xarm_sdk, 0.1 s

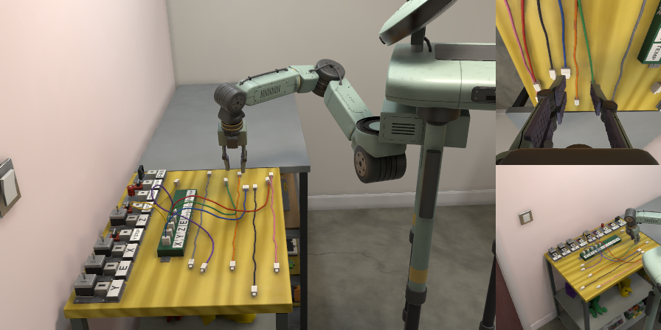R 661 -45 105, 9 -26 -96, 96 28 1, 36. Base. Camera 155 1284 754, 30 -86 -42, -95 -31 -5
arm.set_servo_cartesian([661.0, -44.7, 105.2, 179.3, 16.1, 106.3])
arm.set_gripper_position(254)
base.move(0.0, 0.0, 0.0)

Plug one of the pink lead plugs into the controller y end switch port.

arm.set_servo_cartesian([624.8, -94.5, 88.8, 180.0, 30.9, 106.5])
arm.set_gripper_position(353)
base.move(0.1, -0.1, 0.0)
